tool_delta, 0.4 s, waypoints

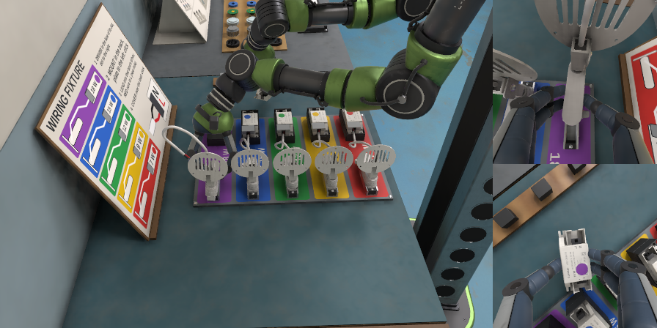R 39 697 1054, 23 97 8, 83 -16 -53, 34, tips 0 -25 144, 12 26 146, -12 26 146. L -98 694 710, -5 82 -57, -100 -5 1, 19, tips 0 17 145, 12 -19 146, -12 -20 146. Base. Camera 764, -2 69 73, 100 3 0

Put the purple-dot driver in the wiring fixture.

R448480466475473565486t500529487i500474491m500474491 L500500500500500500486t500472486i500525489m500526488 B499500500
